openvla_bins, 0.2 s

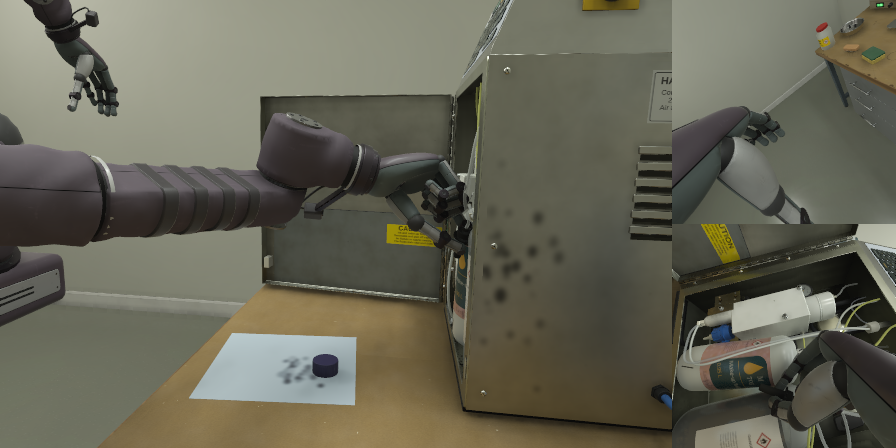R 164 22 633, 68 72 -13, 64 -49 59, 0, tips 15 31 139, 15 51 141, 7 36 70, -9 34 61, -23 34 55. L -536 -255 1063, -2 98 17, -16 17 -97, 114, tips 15 24 137, 21 -109 141, 4 -109 141, -13 -110 136, -28 -111 118. Camera 309, 2 -99 -17

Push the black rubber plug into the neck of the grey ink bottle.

121 124 127 128 128 128 0 128 128 128 128 128 128 128 128 128 128 128 129 128 127 129 128 128 128 128 128 128 255 128 128 128 128 128 128 128 128 128 128 128 128 128 128 128
